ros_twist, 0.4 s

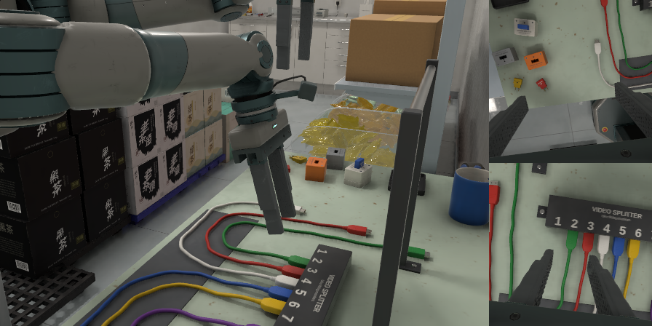R 668 109 907, 27 0 -96, 0 -100 0, 51. L 583 398 1118, 0 0 -100, 0 -100 0, 128. Camera 876 -517 1256, -38 85 -36, 91 41 1

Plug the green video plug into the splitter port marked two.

right_twist: {linear: {x: -0.055, y: -0.002, z: 0.059}, angular: {x: 0.01, y: -0.01, z: 0.00}}
right_gripper: {position: 0.085}
left_twist: {linear: {x: 0.000, y: -0.001, z: 0.000}, angular: {x: 0.00, y: 0.00, z: 0.00}}
left_gripper: {position: 0.128}
